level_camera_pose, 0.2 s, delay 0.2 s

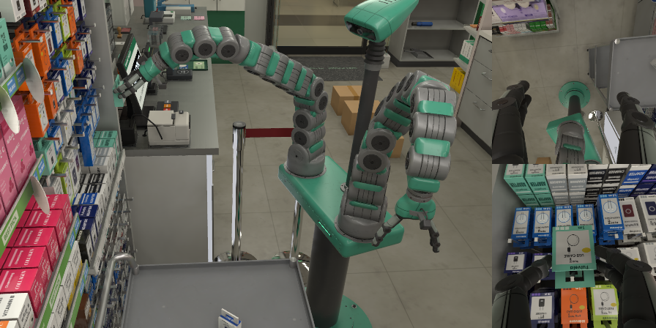R -394 620 1473, -82 56 -8, 10 0 -99, 57, tips 0 -38 145, 12 37 147, -12 36 147. L 431 792 927, 0 100 0, -100 0 4, 126, tips 0 75 145, 12 -74 147, -12 -74 147. Camera 1953, 2 52 85, 100 -3 0
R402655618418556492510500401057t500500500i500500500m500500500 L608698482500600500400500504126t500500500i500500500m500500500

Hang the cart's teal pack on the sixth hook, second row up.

R395653620418556491511500401042t500509499i500493499m500493499
